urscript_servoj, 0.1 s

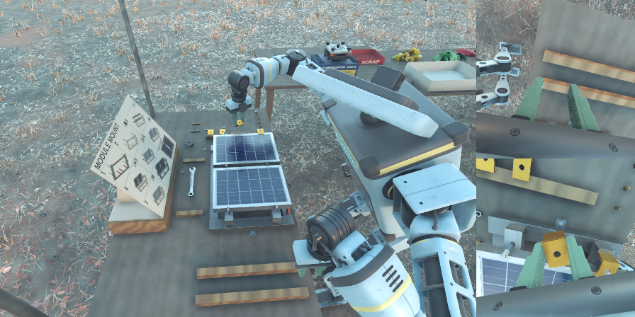R joints 144 67 -113 103 99 -88 98, 486 -405 946, 0 0 -100, -90 -43 0, 29. L joints 96 72 -46 132 100 -111 -30, 365 331 988, 1 0 -100, 100 1 1, 34. Torso joints 378. Base. Camera 568 590 1643, -6 -73 -69, -100 8 0
servoj([2.5057, 1.1779, -1.9722, 1.7935, 1.7266, -1.5324, 1.7060]) # right
rq_move(187) # right
servoj([1.6831, 1.2536, -0.8000, 2.3030, 1.7403, -1.9333, -0.5322]) # left
rq_move(176) # left
set_torso([0.378])
set_base([0.000, 0.000, 0.0000])

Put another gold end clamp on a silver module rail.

servoj([2.5327, 1.1431, -1.9750, 1.8340, 1.7573, -1.5421, 1.6100]) # right
rq_move(255) # right
servoj([1.6867, 1.2519, -0.7982, 2.3028, 1.7429, -1.9363, -0.5302]) # left
set_torso([0.377])
